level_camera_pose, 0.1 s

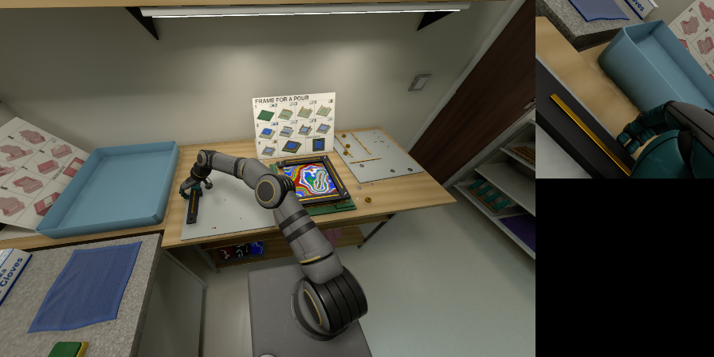R -318 630 452, 0 100 0, -99 0 -17, 43, tips 13 12 105, 18 67 105, 4 67 105. Base. Head -9 49. Camera 653, 0 75 66, 100 0 0
R420657363500600500401500483043t500500500i500500500m500500500 B500500500 E500500

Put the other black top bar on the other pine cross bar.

R420658363500600500401500483041t501503500i500497500m500497500 E500499
